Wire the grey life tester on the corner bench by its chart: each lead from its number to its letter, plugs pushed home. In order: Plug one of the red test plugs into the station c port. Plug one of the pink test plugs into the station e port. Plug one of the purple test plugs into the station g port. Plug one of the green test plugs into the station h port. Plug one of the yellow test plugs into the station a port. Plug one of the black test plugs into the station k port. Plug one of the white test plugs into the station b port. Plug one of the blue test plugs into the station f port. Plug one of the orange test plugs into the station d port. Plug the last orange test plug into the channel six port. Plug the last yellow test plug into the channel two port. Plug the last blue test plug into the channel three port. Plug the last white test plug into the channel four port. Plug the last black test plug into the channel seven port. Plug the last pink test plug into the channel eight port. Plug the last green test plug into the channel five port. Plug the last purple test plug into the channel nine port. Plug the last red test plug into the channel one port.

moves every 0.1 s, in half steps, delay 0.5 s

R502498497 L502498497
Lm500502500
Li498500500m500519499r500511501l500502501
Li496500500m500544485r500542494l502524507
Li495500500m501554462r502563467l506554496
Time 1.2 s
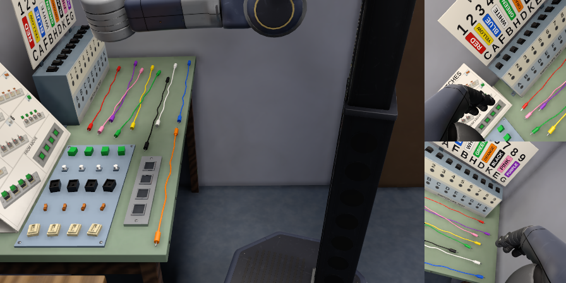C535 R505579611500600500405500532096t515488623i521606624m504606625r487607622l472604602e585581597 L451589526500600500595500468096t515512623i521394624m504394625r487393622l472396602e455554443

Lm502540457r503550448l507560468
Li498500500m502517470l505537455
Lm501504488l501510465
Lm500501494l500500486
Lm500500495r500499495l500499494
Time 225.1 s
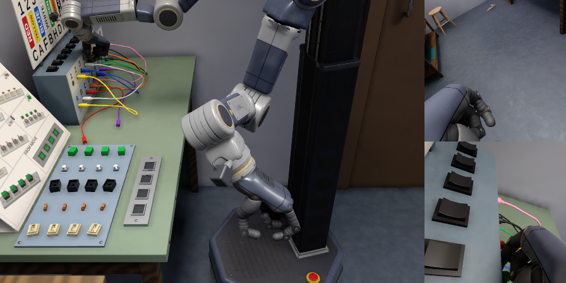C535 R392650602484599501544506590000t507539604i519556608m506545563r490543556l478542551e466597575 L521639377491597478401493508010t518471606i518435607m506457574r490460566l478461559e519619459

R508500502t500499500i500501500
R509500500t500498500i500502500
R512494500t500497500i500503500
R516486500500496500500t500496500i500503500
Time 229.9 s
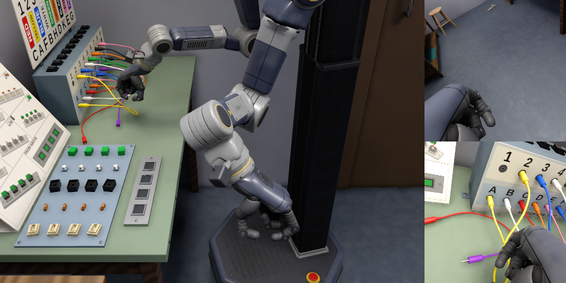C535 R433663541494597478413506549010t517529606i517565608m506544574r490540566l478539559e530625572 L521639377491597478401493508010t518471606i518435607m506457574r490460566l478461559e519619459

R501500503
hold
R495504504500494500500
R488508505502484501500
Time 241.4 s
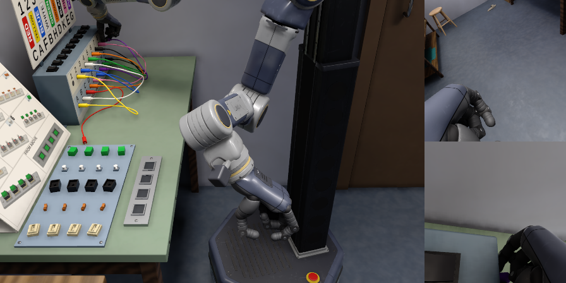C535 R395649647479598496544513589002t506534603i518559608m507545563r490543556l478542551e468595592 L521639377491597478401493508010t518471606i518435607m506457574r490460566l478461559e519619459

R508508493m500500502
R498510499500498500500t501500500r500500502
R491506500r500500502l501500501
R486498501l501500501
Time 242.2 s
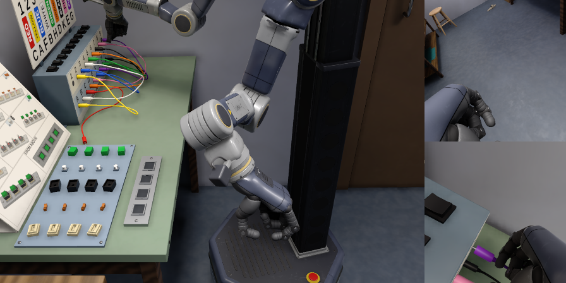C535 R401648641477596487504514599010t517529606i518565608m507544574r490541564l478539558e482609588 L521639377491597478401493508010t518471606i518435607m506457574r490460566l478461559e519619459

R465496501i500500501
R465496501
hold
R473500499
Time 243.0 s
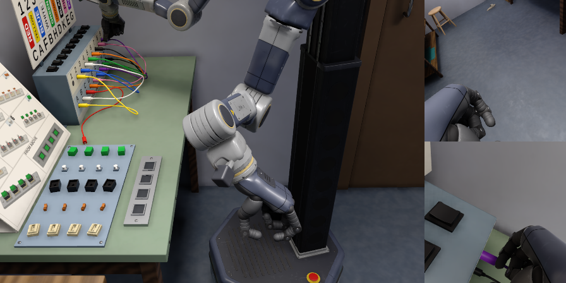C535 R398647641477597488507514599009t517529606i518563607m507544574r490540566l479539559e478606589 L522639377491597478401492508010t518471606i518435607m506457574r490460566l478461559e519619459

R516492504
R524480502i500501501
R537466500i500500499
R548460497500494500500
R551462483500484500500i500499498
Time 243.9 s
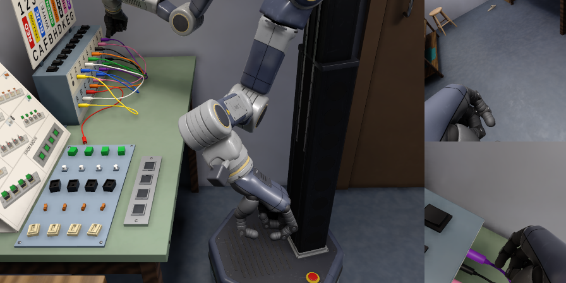C535 R403642641478597488506514599010t517529606i517565609m507544574r490540566l479539559e482609588 L521639377492597478401493508010t518471606i518435607m506457574r490460566l478461559e519619459

R496490378502450501500
R497490376503448502500
R497492376503448502500
R496492378501450503500
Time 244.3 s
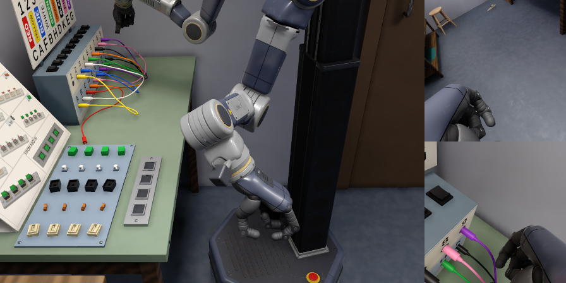C535 R412636627481597484481512597010t517529606i518565608m507544574r490540566l479539559e493617583 L521639377491597478401493508010t518471606i518435607m506457574r490460566l478461559e519619459

R496490378501450503500
R496490378501448503500
R498492379501448503500
R499492377501450503500
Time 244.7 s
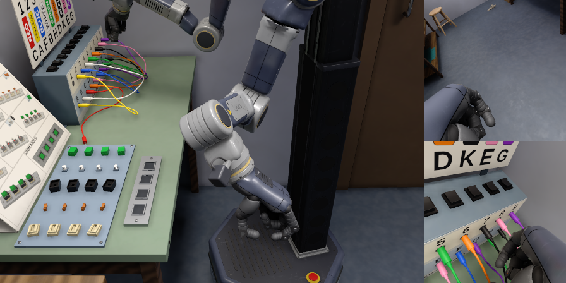C535 R411634600487597481446509583010t517529606i518565608m507544574r490540566l479539559e500621578 L521639377491597478401493508010t518471606i518435607m506457574r490460566l478461559e519619459

R499490377500450504500
R496490378500450504500
R495494380500448504500e475492500
R490514384500446504500
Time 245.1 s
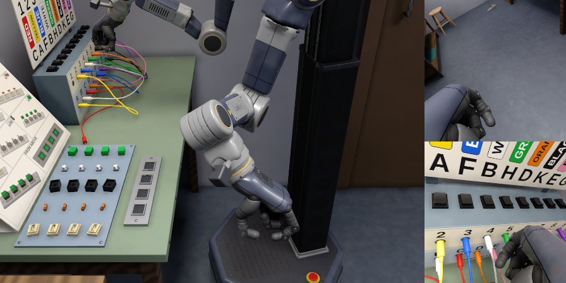C535 R410632573493597478418507557010t517529606i518565608m507544574r490540566l479539559e502622575 L521639377491597478401493508010t518471606i518435607m506457574r490460566l478461559e519619459

R484540394500446504500
R479572419498450503500
R474598453498458503500
R471610481498468503500
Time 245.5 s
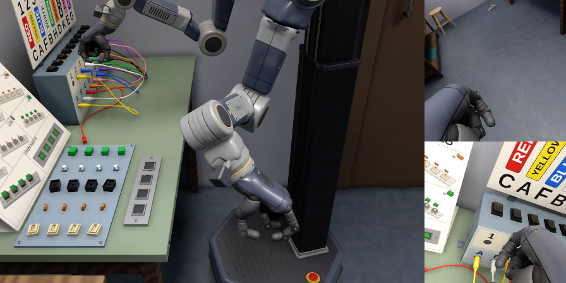C535 R409631546499597478402504522010t517529606i518565608m507544574r490540566l479539559e499621573 L521639377491597478401493508010t518471606i518435607m506457574r490460566l478461559e519619459

R470612499498476503500
R471600506498480503500
R472586509498484503500
R473564507499490502500
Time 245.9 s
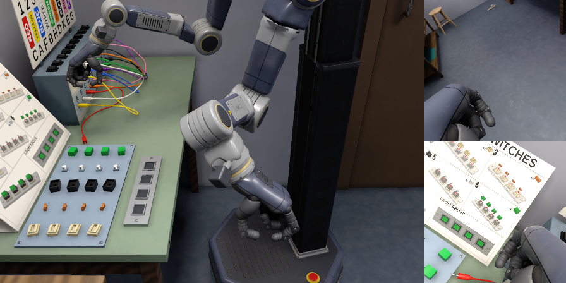C535 R404645528505598479401502484010t517529606i518565608m507544574r490540566l479539559e496619573 L521639377491597478401493508010t518471606i518435607m506457574r490460566l478461559e519619459

R475542507499494502500
R485520505
hold
R501500503
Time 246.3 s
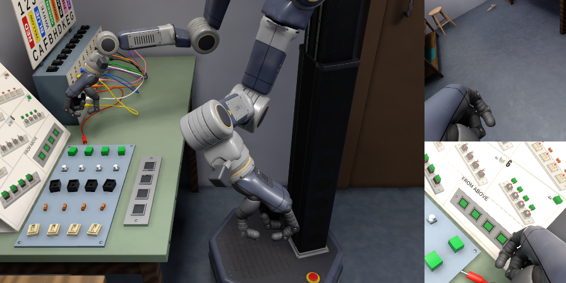C535 R398667527508597479405500468010t517529606i518565608m507544574r490540566l479539559e492618573 L521639377491597478401493508010t518471606i518435607m506457574r490460566l478461559e519619459

hold
R502500501
R503506495
R505518487
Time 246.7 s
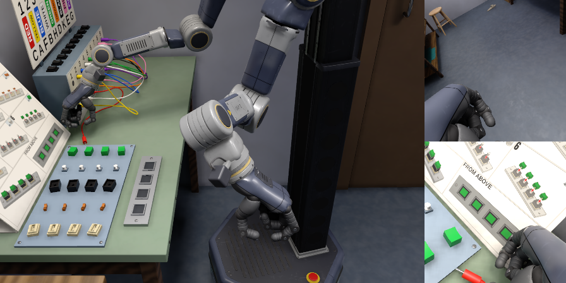C535 R395673528508597479406500465010t517529606i518565608m507544574r490540566l479539559e489616573 L521639377491597478401493508010t518471606i518435607m506457574r490460566l478461559e519619459

R505526482
R505532482
R506530485
R505526491
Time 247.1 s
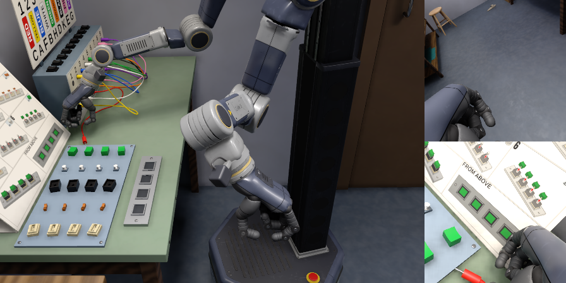C535 R395673527507597479406500465010t517529606i518565608m507544574r490540566l479539559e489616573 L521639377491597478401493508010t518471606i518435607m506457574r490460566l478461559e519619459

R504522498
R503522499
R503514499
hold
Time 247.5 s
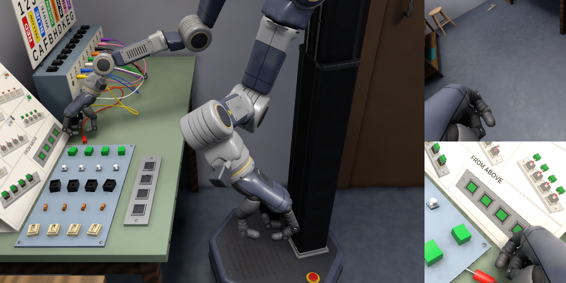C535 R395679524508597479406500465010t517529606i518565608m507544574r490540566l479539559e488616571 L521639377491597478401493508010t518471606i518435607m506457574r490460566l478461559e519619459

R502502501
Rt500500501
Rt500502501i500498500
Rt500505500i500495500
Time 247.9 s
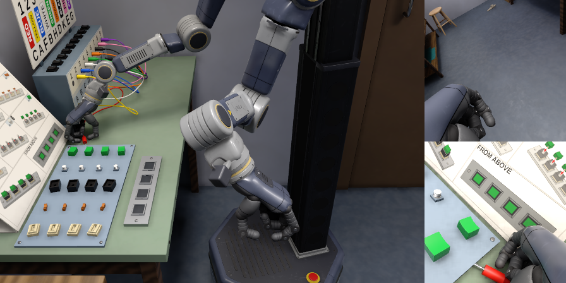C535 R396684523508597479406500465010t517529606i518564608m507544574r490540566l479539559e487615570 L521639377491597478401493508010t518471606i518435607m506457574r490460566l478461559e519619459

Rt500505500i501495500
Ri501495500
Ri501495500
Ri500495500
Rt500502499i500497498
Rt501508496i501492495m500500497r500500498l500500498
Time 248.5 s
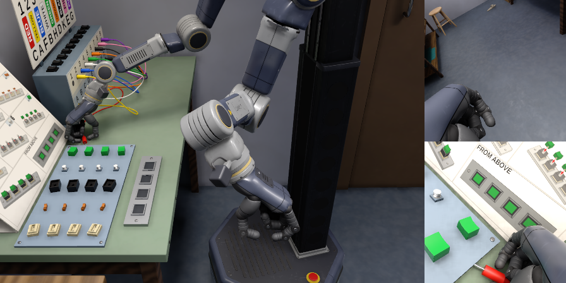C535 R396684523507597479406500465006t518531606i518561608m507544574r490540566l479539559e487615570 L521639377491597478401493508010t518471606i518435607m506457574r490460566l478461559e519619459

Rt502514493i503488492r500500497
Rm500500497r500500497l501500497
Rt502515493i503486492m500500497r500500497
R503488502m500500497r500500497l501501498
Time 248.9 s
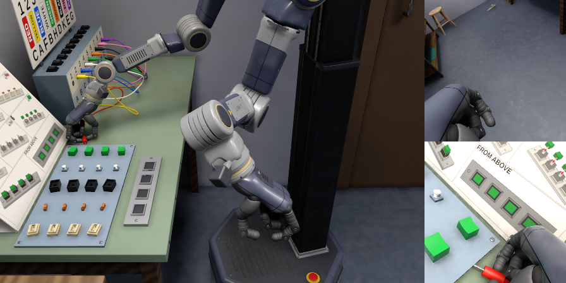C535 R395684523507597479406499465003t518533606i519557608m507544574r490540566l479539559e486615570 L521639377491597478401493508010t518471606i518435607m506457574r490460566l478461559e519619459

R503472502t501514493m500500497r500500497l500500498
R509462505500508500500t501511494i502489494m500500497r500500497l500500498
R520464509501518498500t500506497i501493497m500500497l500500498
R533464514500532496500i501494497m500500497r500501497l500501498
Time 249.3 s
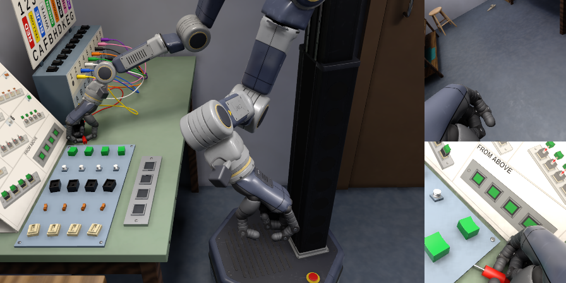C535 R395684523507597479406499465001t518535605i519556607m507544571r490540563l479539557e487615570 L521639377491597478401493508010t518471606i518435607m506457574r490460566l478461559e519619459

R544462520501544494500i501493496m500500497l500501498
R552458525501552494500t501508496i502491495m500501498
R558454528499558493500t501510495i502489494m500501498r499501499l500501499
R554454531499562493500t502511494i503488493
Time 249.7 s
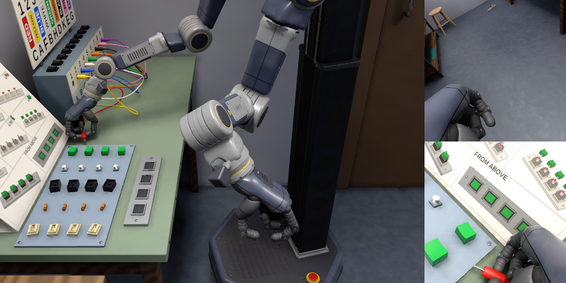C535 R397679523507597479405500469000t517535606i519556607m507544567r490540559l479540554e491618571 L521639377491597478401493508010t518471606i518435607m506457574r490460566l478461559e519619459

R545458530499562493500t502513493i503487492r500502499
R532462532499562495500t502514492i503486491
R520464534499560497500
R510468535501560498500
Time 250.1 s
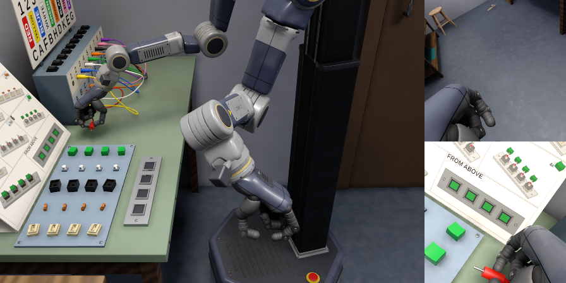C535 R406670528503597477400504503001t517535606i519556608m507545563r490541557l479541552e505623570 L521639377491597478401493508010t518471606i518435607m506457574r490460566l478461559e519619459

R500470537501562498500
R495470536501562498500
R495470536501562498500e455488490
R495470536501560498500
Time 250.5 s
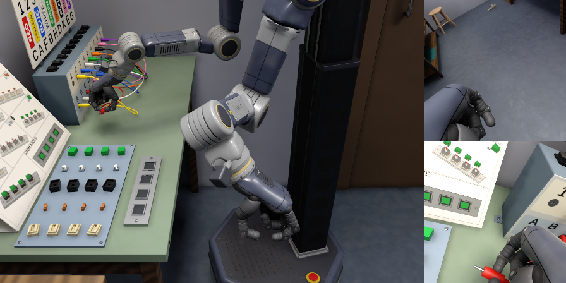C535 R415661535496597476412508547001t518535606i519556608m507545562r490542556l478542551e510624569 L521639377491597478401493508010t518471606i518435607m506457574r490460566l478461559e519619459

R494470538503560499500t501513494i502487492r499501500
R496472535500558500500t502514493i503486491
R496474532500556500500t501511495i501489493
R482486527501544498500t501506497i501493496r500500499l500500499
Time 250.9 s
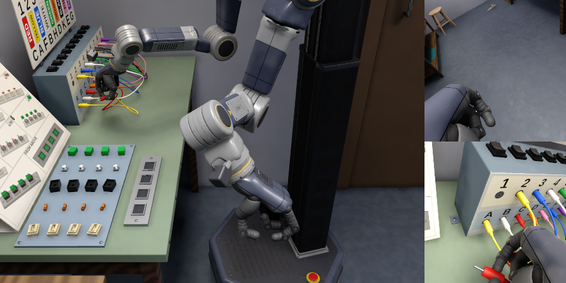C535 R414655542486597481443508582001t518535606i519556608m507545562r490542556l478542551e503622566 L521639377491597478401493508010t518471606i518435607m506457574r490460566l478461559e519619459

R466500520501530498500
R461512512500518500500
R462516506
R477510503
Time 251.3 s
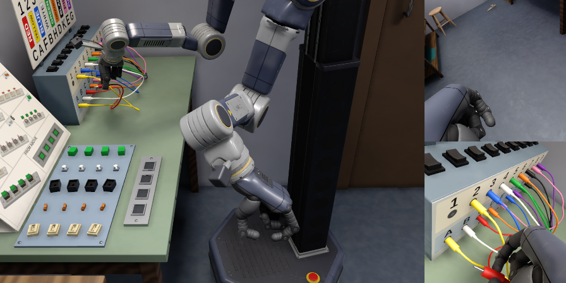C535 R413649551479597489484508598001t518535606i519556608m507545562r490543556l478542551e494618563 L521639377491597478401493508010t518471606i518435607m506457574r490460566l478461559e519619459

R494502503i501493496
Rt501506497
Rl500500501
hold
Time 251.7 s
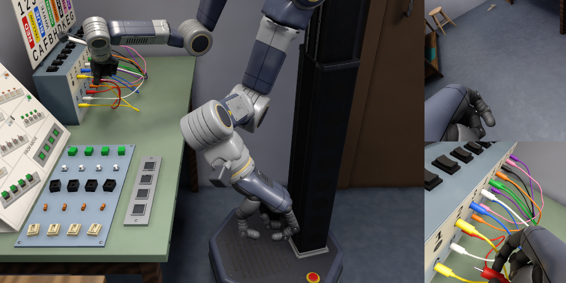C535 R405649554478597494505507600001t518534606i519556608m507545562r490543555l478542550e485614560 L521639377491597478401493508010t518471606i518435607m506457574r490460566l478461559e519619459

R492500502499500497500
R482498503500500496500
R478496506
R479498504
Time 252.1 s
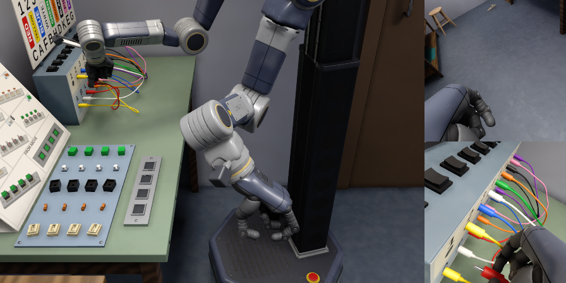C535 R403650554478597494504507600001t518534606i519556608m507545562r490543555l478542550e485613560 L521639377491597478401493508010t518471606i518435607m506457574r490460566l478461559e519619459

R480498503
R483498502
R486498501500502500500
R487500502500504500500
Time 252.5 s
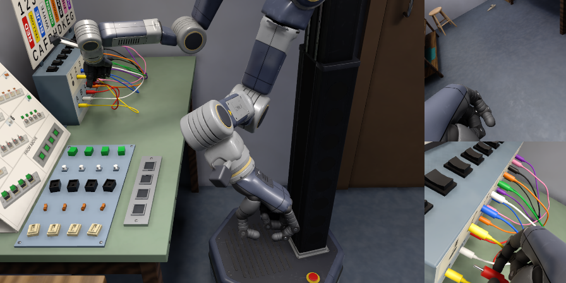C535 R401650555480598494504507600001t518534606i519556608m507545562r490543555l477542551e483612559 L521639377491597478401493508010t518471606i518435607m506457574r490460566l478461559e519619459

R487498502500506500500
R487498502500506500500
R490498501500504500500
Rl501500500
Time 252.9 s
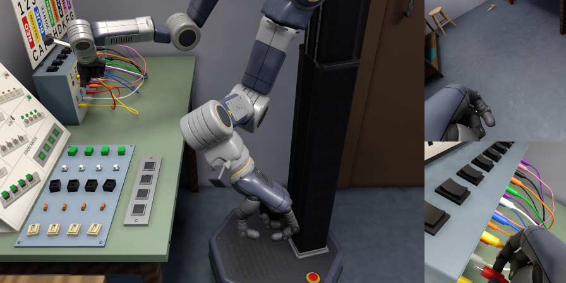C535 R396650555480598494505507600001t518534606i519556608m507545562r490543555l477542551e478608558 L521639377491597478401493508010t518471606i518435607m506457574r490460566l478461559e519619459

Rt502508496i502491495
Rt502510495i502490494
Rt502512494i502487492r500500501
R497498501500502500500t503519488i503481486m500500501
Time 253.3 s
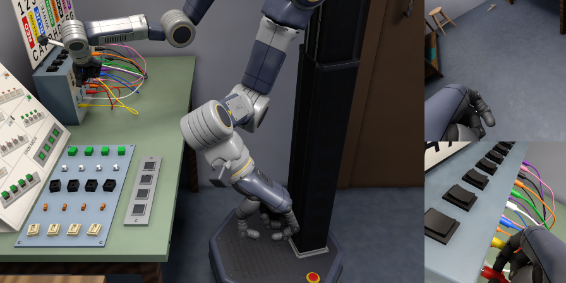C535 R393650555480598495509507599001t518535606i519556608m507545562r490543555l477542551e475605557 L521639377491597478401493508010t518471606i518435607m506457574r490460566l478461559e519619459

R495498501500506500500t504525484i504477482
R492500502500508500500
R491498504500506500500t505526483i506476481
R489498503497506501500m500500499
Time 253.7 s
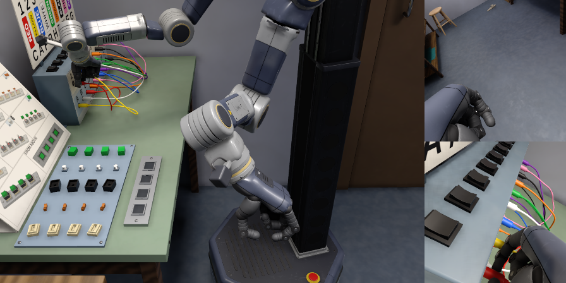C535 R393650555480598495509507599001t518535606i520556608m507545562r490543555l478542551e474605557 L521639377491597478401493508010t518471606i518435607m506457574r490460566l478461559e519619459

R486498504497508501500
R481498505500510500500
R479498504500512500500
R477498503500512500500
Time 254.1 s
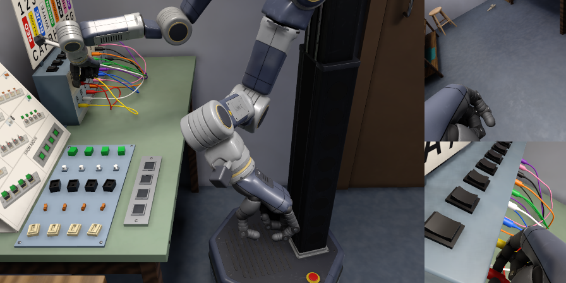C535 R392650555481598496513506599000t517535606i519556608m507545563r490543556l478542551e472602555 L521639377491597478401493508010t518471606i518435607m506457574r490460566l478461559e519619459

R475498504499512502500t506525483
R475498504499508502500
hold
hold
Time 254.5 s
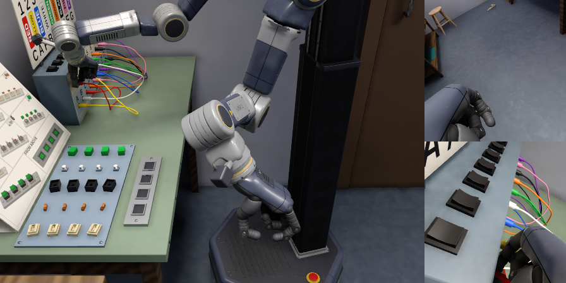C535 R390650555481598497519507598000t515536606i519556608m507545562r490543556l478542551e468598554 L521639377491597478401493508010t518471606i518435607m506457574r490460566l478461559e519619459

hold
R495498504t509520487i505478484
R505500503500500500500t504509496i502490495
R508500502t499500500i500500501
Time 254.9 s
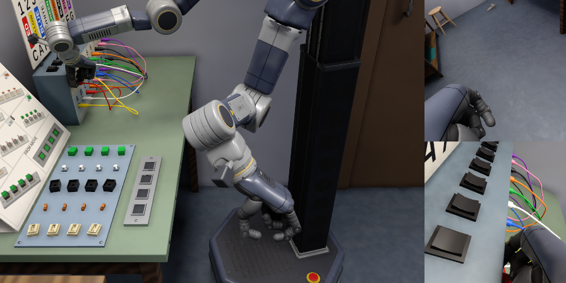C535 R389650555482598498527507596000t511537604i519556608m507545562r490543556l478542551e465593552 L522639377491597478401493508010t518471606i518435607m506457574r490460566l478461559e519619459

R508498502t499498500i500502500
R517488503t500497499i500502499
R527474501500498500500t500496499i500503499
R537464500501496503500t501490501i498511499m500499504r500499502l500499503
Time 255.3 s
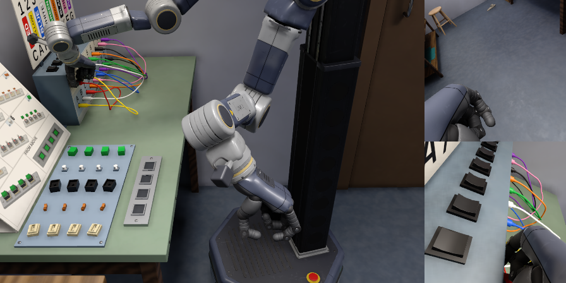C535 R389650555481598498527507596000t511537605i519556608m507545562r490543556l478542551e466595553 L521639377491597478401493508010t518471606i518435607m506457574r490460566l478461559e519619459

R549460503500494504500t503484503i498518500m500499506r500498506
R562458508498492508500t503487503m499500507r500499505l501498506
R576454516499490511500t503492501i499508500m499500506l501499503
R585448528498486515500m500500505r500500502l500500503
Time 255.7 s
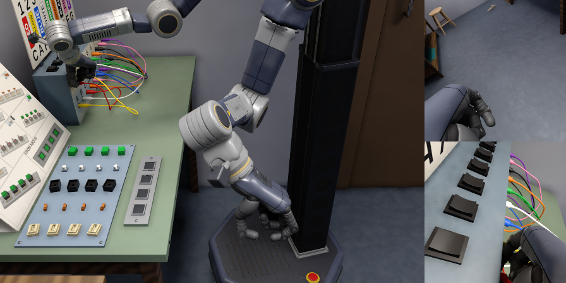C535 R391648555482598498527507596003t510534604i519559608m507545562r490543556l478542551e469599554 L521639377491597478401493508010t518471606i518435607m506457574r490460566l478461559e519619459

R588444539497484517500t502499499m500499504r500500502l500500502
R585444541497486517500r500500502
R577450539497486514500t501500500m500500501r500500502e569530516
R560462532499490511500l501500501e554520506
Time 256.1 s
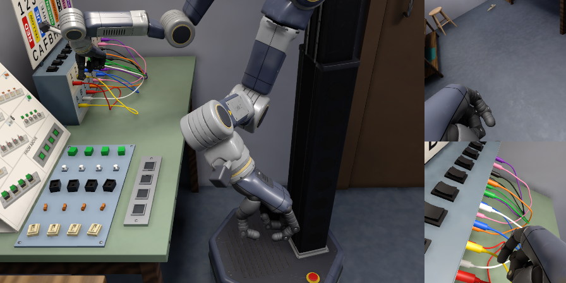C535 R403639556477597496522509597026t513519607i517576608m506544569r490541561l478540556e481611558 L521639377491597478401493508010t518471606i518435607m506457574r490460566l478461559e519619459

R541472521499494506500e535512504
R521486512501496503500r500499501e515506502
hold
R499498502500500500500r500499501
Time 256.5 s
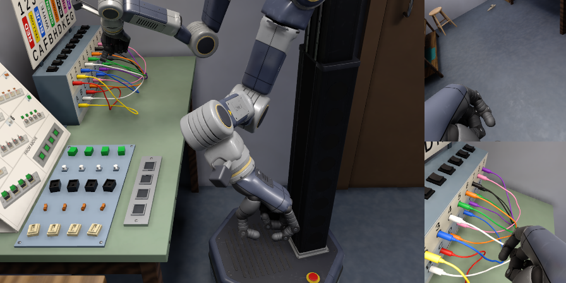C535 R418629562467594492511513599028t515517607i516577608m506543574r490541564l478540558e494619564 L521639377491597478401493508010t518471606i518435607m506457574r490460566l478461559e519619459

R500498500
hold
hold
hold
